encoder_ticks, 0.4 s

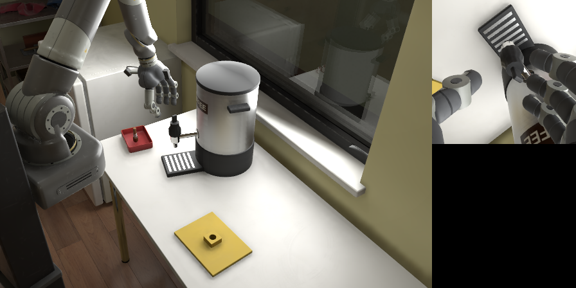R joints -6 37 21 113 -52 37 27, 562 165 297, 17 -10 -98, 92 38 12, 52, tips 0 -38 176, 30 37 178, 0 37 178, -30 36 178. Torso joints 931. Camera -319 -866 1163, 60 52 -61, 67 -74 3
1984,2466,2283,3337,1458,2468,2350,52,0,-38,176,30,37,178,0,37,178,-30,36,178,931

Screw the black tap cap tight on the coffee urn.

1783,2376,2165,3435,1409,2440,2783,52,0,-39,175,30,37,178,0,36,178,-30,35,178,931
